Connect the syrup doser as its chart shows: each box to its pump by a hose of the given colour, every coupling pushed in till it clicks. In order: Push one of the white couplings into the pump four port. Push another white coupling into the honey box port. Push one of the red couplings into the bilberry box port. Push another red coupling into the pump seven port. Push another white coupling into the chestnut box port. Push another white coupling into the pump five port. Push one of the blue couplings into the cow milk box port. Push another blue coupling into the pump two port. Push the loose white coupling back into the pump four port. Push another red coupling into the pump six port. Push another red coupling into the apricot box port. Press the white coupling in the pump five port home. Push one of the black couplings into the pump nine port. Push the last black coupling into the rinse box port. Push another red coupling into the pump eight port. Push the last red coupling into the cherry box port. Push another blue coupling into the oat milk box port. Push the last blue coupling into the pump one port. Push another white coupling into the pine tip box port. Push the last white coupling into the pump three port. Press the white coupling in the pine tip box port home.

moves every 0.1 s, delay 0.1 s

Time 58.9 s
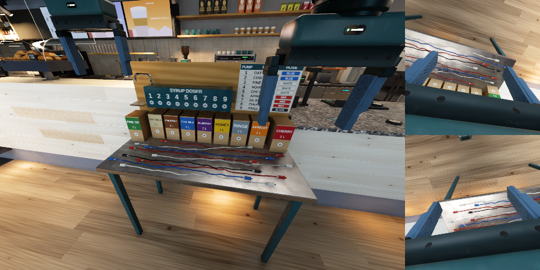C530 R539524298499600500401499511110e598485254 L442510336500600499401500512110e409489278 E507530

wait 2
L498499501502500500500
L495497503504499500500
L493495505506498500500
L490494507509498500500
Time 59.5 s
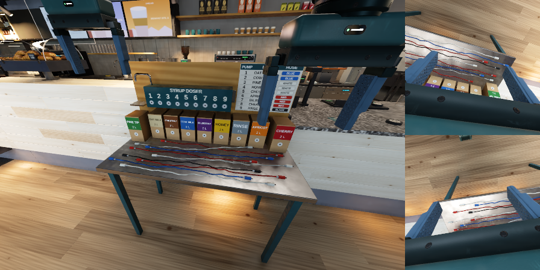C530 R539524298499600500401499511110e598485254 L440509338500600505401500510110e408488277 E507530

L486492509512498500500
L483488510514498501500
L480485512516497501500
L477482513519497501500e485500480
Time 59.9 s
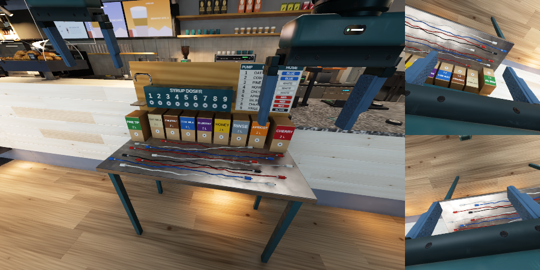C530 R539524298499600500401499511110e598485254 L433504342499597525400497506110e402489272 E507530

L473479514522498501500e483501477
L472475514524499503500e482503477
L473472515525500505500e483505479
L475471516525502508500e484505481
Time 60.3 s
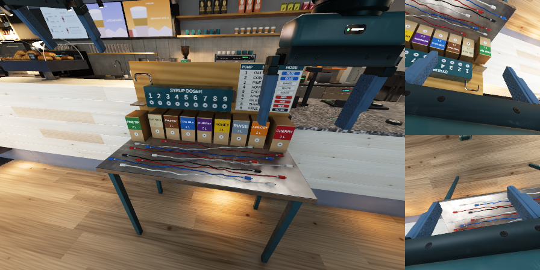C530 R539524298499600500401499511110e598485254 L421494349494582557400491503110e395490262 E507530

L478469517525505511500e486506483
L483469518525507516500e489505485
L489468519525509521500e492504487
L496467517524511525500e494503489
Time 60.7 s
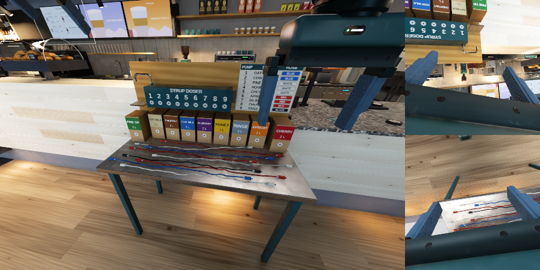C530 R539524298499600500401499511110e598485254 L413480357487552584406467506110e390492255 E507530

L503466515523513529500e495502490
L509466512523514532500e495502490
L517467507523514535500e496502490
L525469501522515537500e496502490
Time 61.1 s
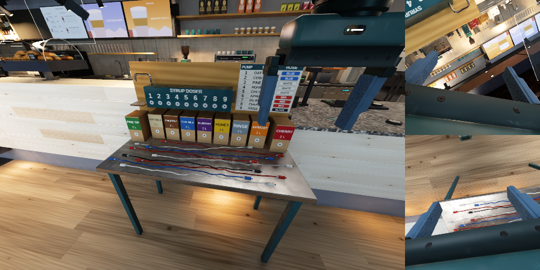C530 R539524298499600500401499511110e598485254 L417466362490513599434425504110e388493251 E507530

L534474496522516539500e495503490
L540480490522517542500e495504490
L543487483523517544500e494505488
L540493476524515546500e492506485
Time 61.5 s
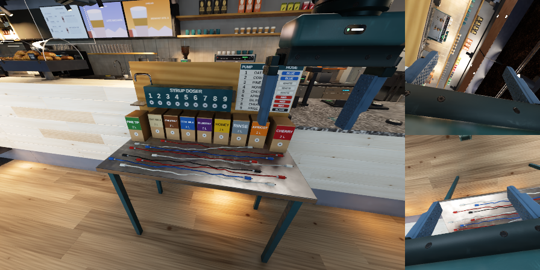C530 R539524298499600500401499511110e598485254 L433456358518481597490402483110e386494246 E507530

L527500470525512548500e489510481
L507505469526506547500e486516478
L489510470526501544500
L481517473524499542500
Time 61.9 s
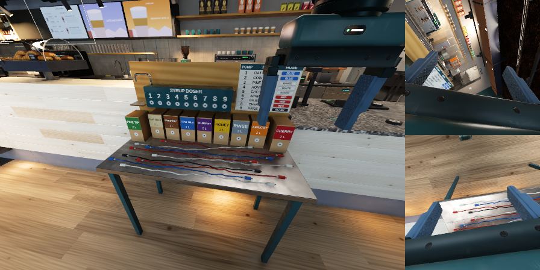C530 R539524298499600500401499511110e598485254 L438458345546470583551432447110e380501237 E507530

L482526477521498542500
L485536480519498542500
L487545483518500542500e486530487
L489552487516501542500e486532492
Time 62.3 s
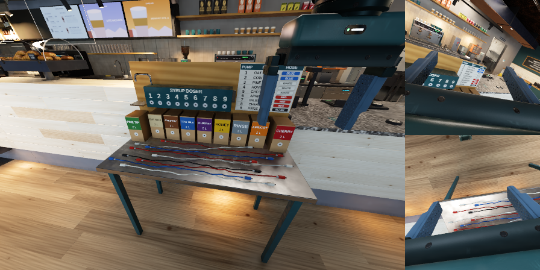C530 R539524298499600500401499511110e598485255 L432473335562480575576494435110e374513228 E507530

L492559490514503542500e489529495
L494563491512505542500e490529497
L494566493511506541500e492526500
L494568495510507540500e493525502
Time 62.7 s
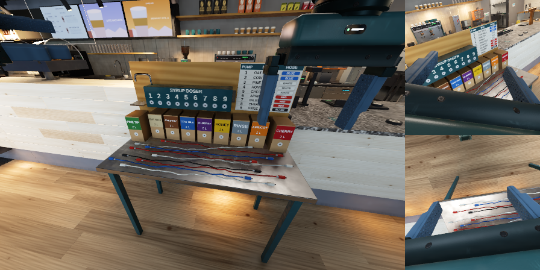C530 R539524298499600500401499511110e598485254 L429501331572508569556552436110e370526227 E507530

L494566495508509539500e494524506
L493564496507510539500e495522509
L491562497506511539500e496519511
L489558498505512538500e497516514
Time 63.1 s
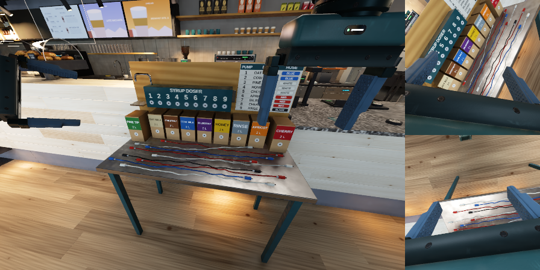C530 R539524298499600500401499511110e598485254 L426529329567542561506580440110e367536230 E507530

L487553499503512536500e497515515
L486547499503512534500e497515514
L484541499503512533500e498513514
L482535500502511531500e499508514
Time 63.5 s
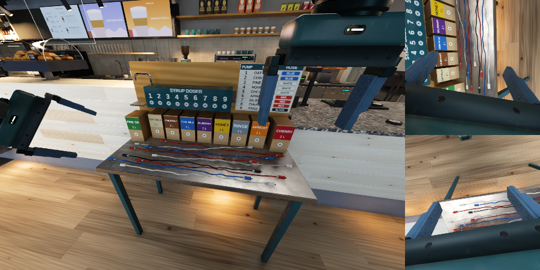C530 R539524298499600500401499511110e598485254 L420550328548569554453572449110e366542235 E507530

L481529501501510530500e499505514
L481523502500509528500e499504514
L481518502500508526500e499504513
L482514502500508524500e499503512
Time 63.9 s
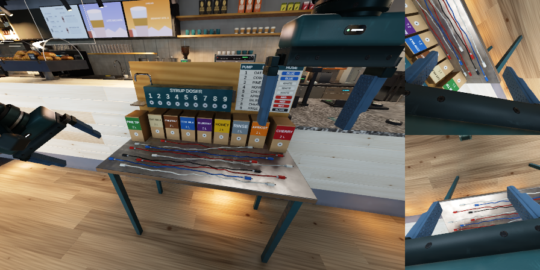C530 R539524298499600500401499511110e598485254 L412561329522584550420545460110e366544241 E507530

L483509502500506522500e500502511
L484506502499505519500e500501510
L485504502499505517500e500500508
L487502502499504515500e501500507
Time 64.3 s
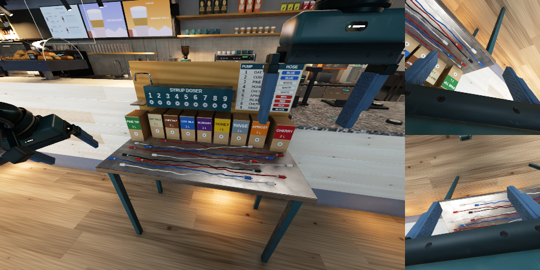C530 R539523298499600500401499511110e598485254 L404564330500588548407518468110e367544245 E507530

L489501501499503513500e501500506
L491500500500502510500
L494499500500501508500
L496499500500501505500
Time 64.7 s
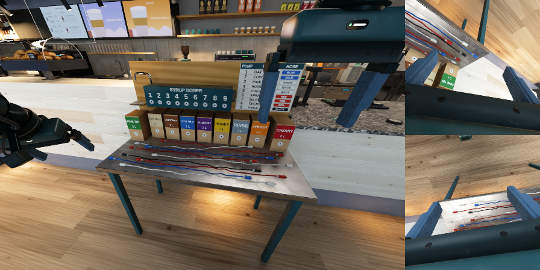C530 R539523298499600500401499511110e598485254 L400564330488587548404502471110e367544247 E507530

L498499501500501503500
hold
hold
R502501500500500500460 L500501500500500500460
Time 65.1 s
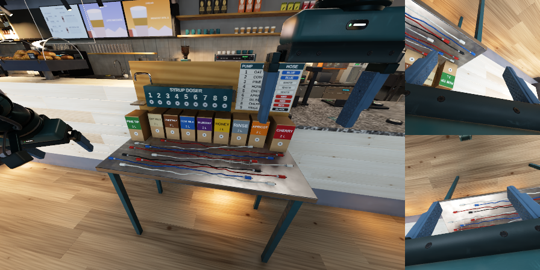C530 R539523298499600500401499511110e598485254 L400563330486587548404500472110e367544248 E507530

R511505501502501499460 L500501500500500500460
R522511502504503499460 L500500500500500499460
R534517503506505498460 L500500500500499499460
R542521504507506497460e530517481 L500500500500499500460
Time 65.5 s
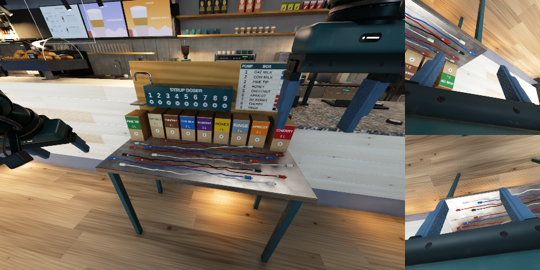C530 R548527299501600506401500515078e605489251 L400564331486587548404501471080e367544247 E507530

R546523504508506497460 L500500500500500500460
R547523504508506497460e535531484 L500500500500500500460
R548523504508507497466 L500500499500500500460
R548523504508507497500 L501500500499500500466
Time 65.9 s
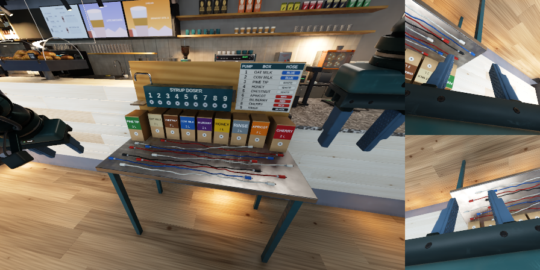C530 R568538301506598518403501525042e620502243 L400564330486587548404500471051e367544247 E507530

R548523504508506497500
R548523504508506496500e525543483 L500500500500500500500
R548524504508507496500e521543481
R548523503508507497500
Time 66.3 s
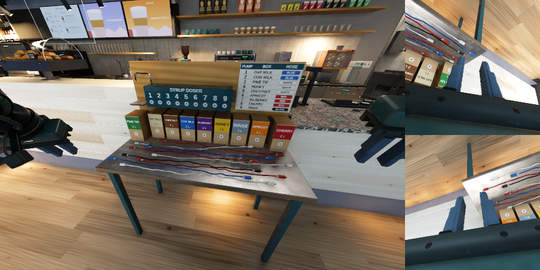C530 R590549303512595529406502535026e631520235 L400564330486587547404500471026e367544247 E507530

R548522503508507497500
R547523504508507496500
R546522504508506496500
R543520503507506497500
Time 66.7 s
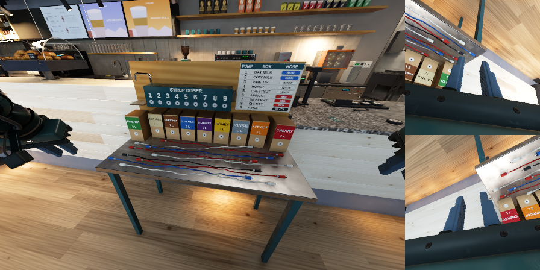C530 R610558305520590539410501544026e635538224 L400564330486587547404500471026e367544247 E507530

R534516502505505498500
R524511502504503498500
R512505501
hold
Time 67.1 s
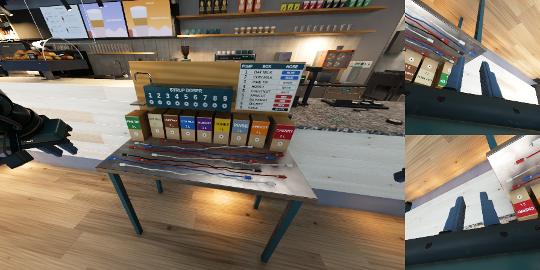C530 R621564306524587543413500549026e635547219 L400564330486587547404500471026e367544247 E507530

R500500501
hold
hold
B505503499
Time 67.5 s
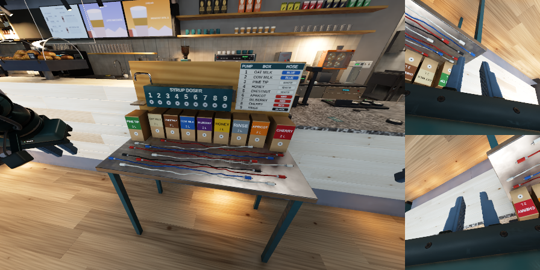C530 R621564306524587543413500549026e635547219 L400564330486587547404500471026e367544247 E507530

B513508499
B523514498
B531519497
R500500501 B539523495
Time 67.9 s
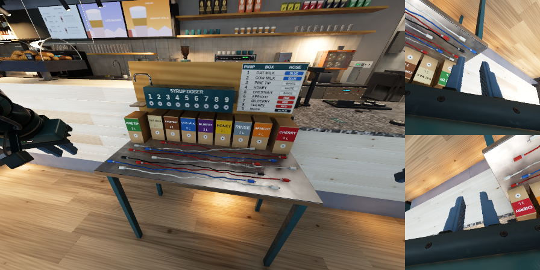C530 R621564306524587543413500549026e635547219 L400564330486587547404500471026e367544248 E507530

B545527495
B550530494
B554532494
B556533494
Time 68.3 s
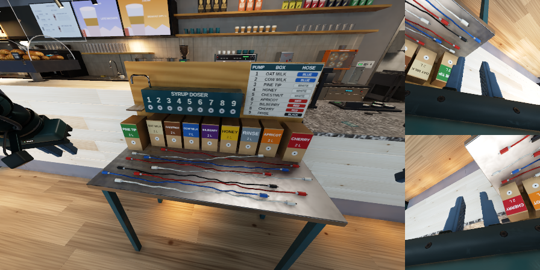C530 R621564306524587543413500549026e635547220 L400564330486587547404500471026e367544248 E507530

B556534494
B555533494
B552531494
B548529495
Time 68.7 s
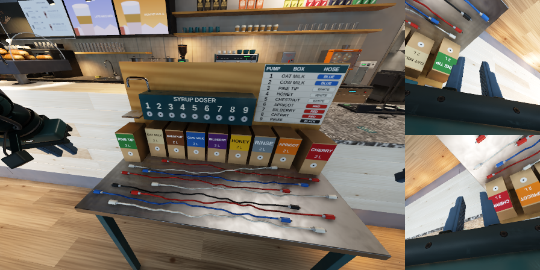C530 R621564306524587543413500549026e635547219 L400564330486587547404500471026e367544247 E507530

B543526495
B536521496
B527516497
B519512498
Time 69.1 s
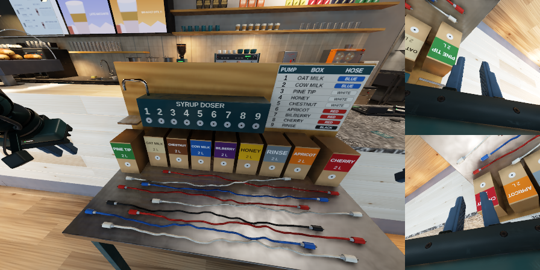C530 R621564306524587543413500549026e635547219 L400564330486587547404500471026e367544247 E507530

B510506499
hold
hold
hold
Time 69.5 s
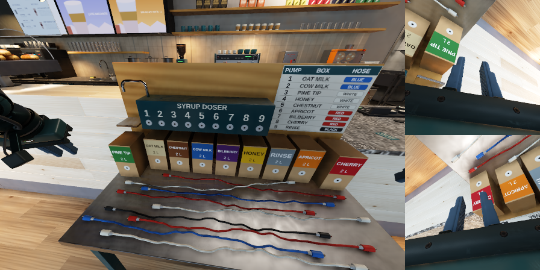C530 R621564306524587543413500549026e635547219 L400564330486587547404500471026e367544248 E507530

hold
hold
hold
E499502
E491515
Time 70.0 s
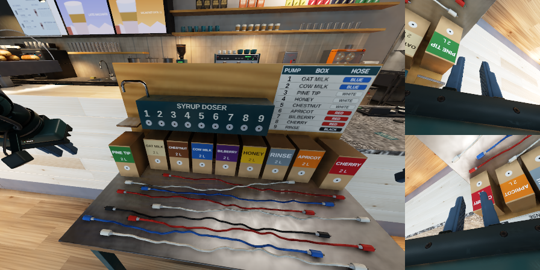C530 R621564306524587543413500549026e635547219 L400564330486587547404500471026e367544247 E507530

E479535
E472548
E477541
hold
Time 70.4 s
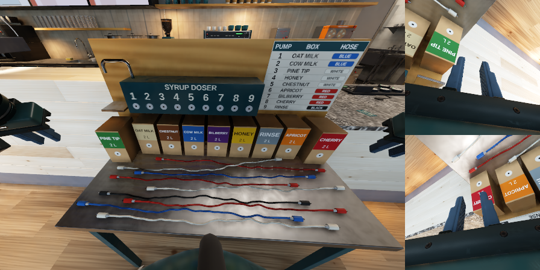C539 R613560318520587545408500540026e635543233 L390560321482587546407500462026e366540236 E501539

hold
hold
hold
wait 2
L502506502501496500500
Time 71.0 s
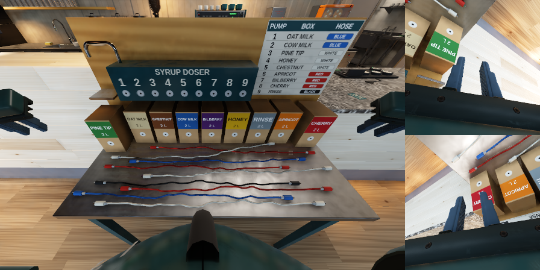C541 R612559320519587546408500538026e635542236 L389559320481587545408500460026e365539234 E500541

L504513504501492499500
L505520507502487499500
L506525508503484499500
L508527509503483498500
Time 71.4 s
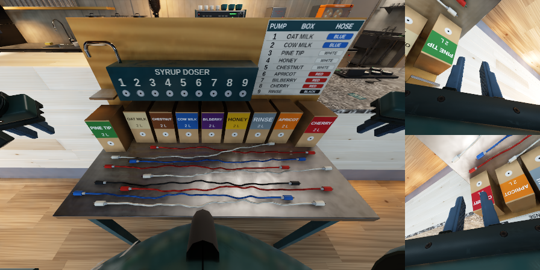C541 R612559320519587546408500538026e635542236 L390566322475586544415502447026e366539237 E500541

L508528509503482498500
L508528509503482499500
L508528508503483498500
L508528508503483498500
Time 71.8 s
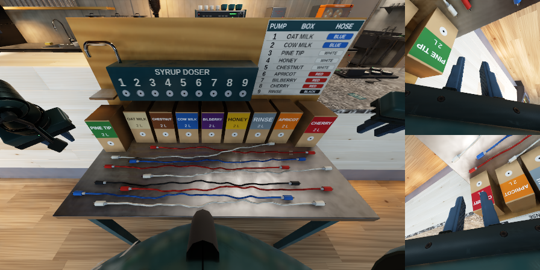C541 R612559320519587546408500538026e635542236 L394578326465585539433507426026e367541247 E500541

L508528508503482498500
L508528508503482498500
L508528508503482498500
L508528508503482498500
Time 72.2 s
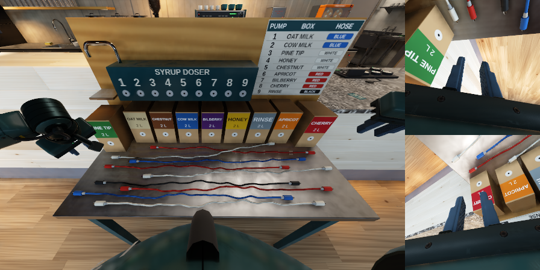C541 R612559320519587546408500538026e635542236 L397591329458585532455512411026e369545258 E500541

L508529508503482499500e511507527
L508530511503482499500e512510526
L507529516503483498500e514513526
L504532521503483498500
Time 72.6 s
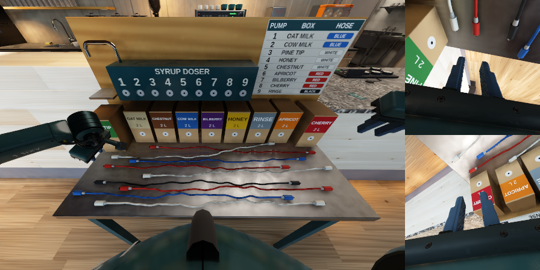C541 R612559320519587546408500538026e635543236 L401604334452585523482516403026e375550270 E500541

L502531525502485498500
L502524523502489499500
L501517517502492499500
L500508509
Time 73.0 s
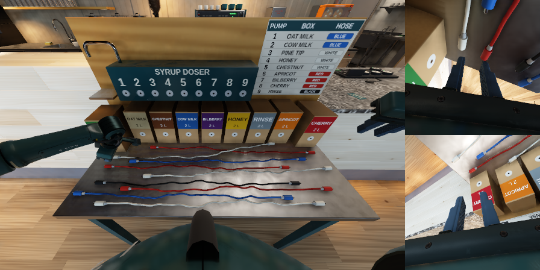C541 R612559320519587546408500538026e635542236 L402616344449585515503519402026e382555279 E500541

hold
L500500500500500500500
hold
L500500501501501500494
L500502503504502500500
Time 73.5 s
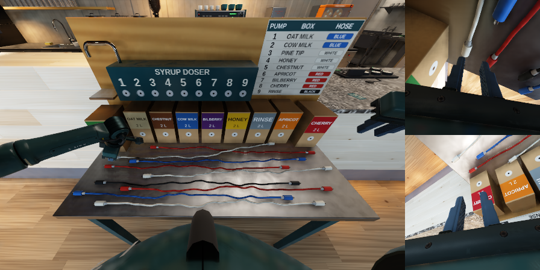C541 R612559320519587546408500538026e635542236 L401617345450585515505520402026e382556280 E500541

L499505506507503500500
L499508508508504500500
L499511509508504501500
L500514507505502501500
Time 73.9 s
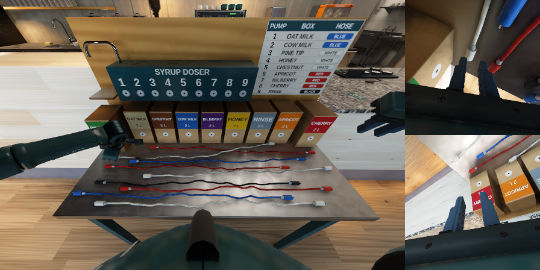C541 R612559320519587546408500538026e635542236 L401620348450583526501530405020e381557278 E500541

L500514506502501500500
L500509503
hold
L500502500
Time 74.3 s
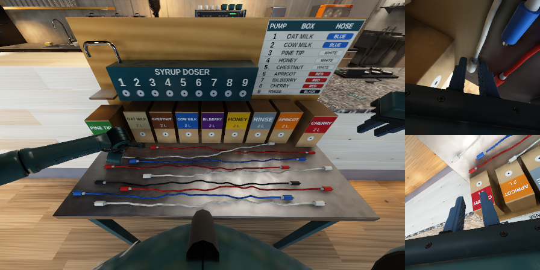C541 R612559320519587546408500538026e635542236 L401624350450582529499533406020e382559279 E500541

L500502500500500500491
hold
hold
hold
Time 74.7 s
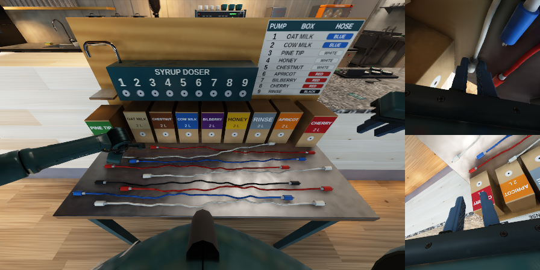C541 R612559320519587546408500538026e635542236 L401624350450582529499533406015e382559279 E500541

hold
L499501499
L499501496
L500501493
L500500491
L500500492
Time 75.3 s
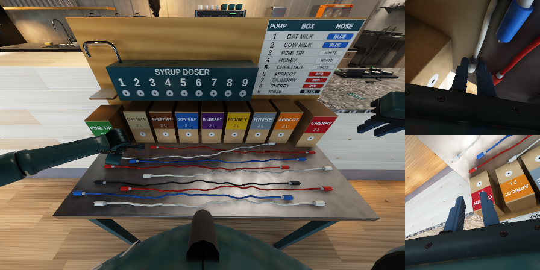C541 R612559320519587546408500538026e635542236 L401624348450582530499534406015e381558277 E500541

L499500494
L500499496
hold
hold
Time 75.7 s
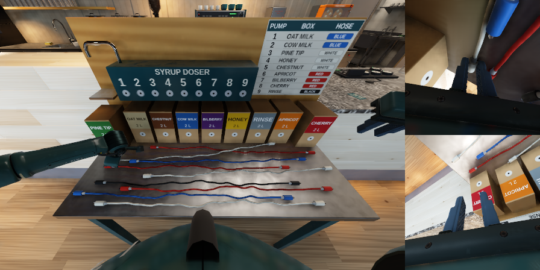C541 R612559320519587546408500538026e635542236 L401624346450582529499533406015e380558276 E500541

hold
L500501500496500500510
L499501500491500500506
L499502500487499500500
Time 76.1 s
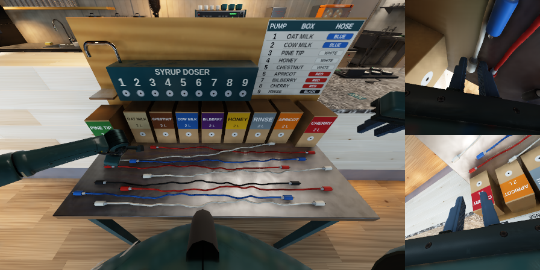C541 R612559320519587546408500538026e635542236 L401624346450583524499527404025e381558278 E500541

L499502500486499500500
L500502500489500499500
L501502500492500499500
hold
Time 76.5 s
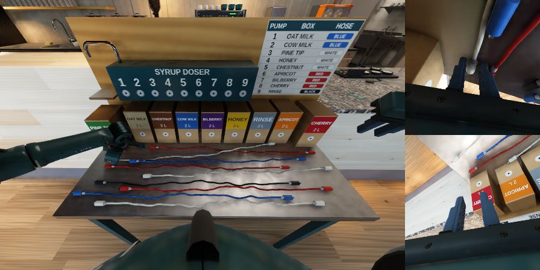C541 R612559320519587546408500538026e635542236 L401625346451587509500510400021e385558282 E500541

L500501500
hold
L499501500500500500479
hold
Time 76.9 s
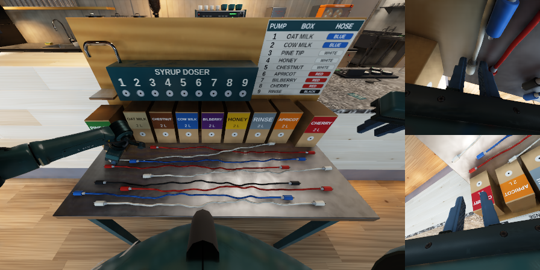C541 R612559320519587546408500538026e635542236 L401625346451587508500509400016e385558283 E500541

hold
hold
hold
hold
L500490499
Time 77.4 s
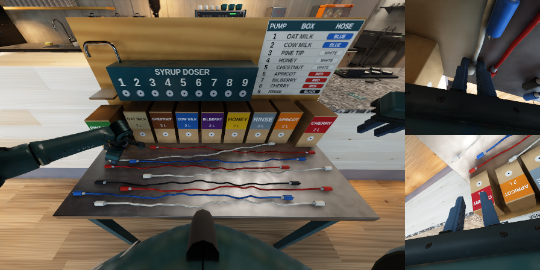C541 R612559320519587546408500538026e635542236 L401625346451587508500509400015e385558283 E500541

L501478497
L502465495
L503457494
L502452493
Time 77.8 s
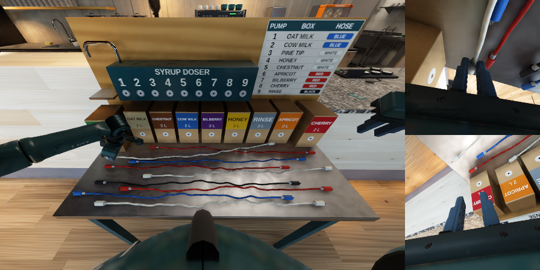C541 R612559320519587546408500538026e635542236 L401614344451587508499509400015e383553281 E500541

L500452491499501501500
L497455488498501501500
L495459486498501500500
L493466486498502500500
